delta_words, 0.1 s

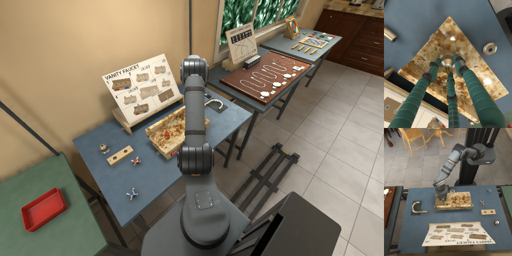R 7 696 721, 1 100 0, 67 0 -74, 40. Base. Camera 807, 0 74 67, 100 0 0

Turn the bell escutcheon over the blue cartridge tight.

R left 1 away 1 tipaway 1 cw 28 close 10 B500500500
